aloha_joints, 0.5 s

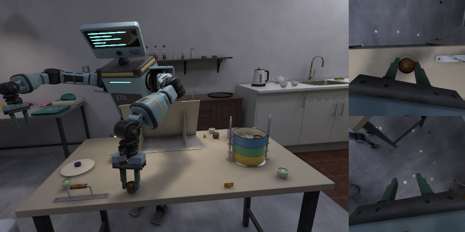R joints 131 53 -116 76 -69 80 -80, 561 -398 985, -2 14 -99, 99 14 0, 50. L joints 115 43 -117 60 100 -62 31, 629 427 858, 13 4 -99, 26 -96 0, 39. Torso joints 439. Base. Camera 1060 844 1287, -85 -44 -29, -44 90 -5
[2.003, 0.755, -2.044, 1.052, 1.753, -1.079, 0.541, 0.36, 2.284, 0.924, -2.031, 1.327, -1.198, 1.397, -1.389, 0.45, 0.439, 0.000, 0.000, 0.000]

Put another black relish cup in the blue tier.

[2.189, 0.796, -2.039, 1.128, 1.774, -1.246, 0.552, 0.33, 2.286, 0.924, -2.030, 1.327, -1.198, 1.399, -1.389, 0.45, 0.439, 0.000, 0.000, 0.000]
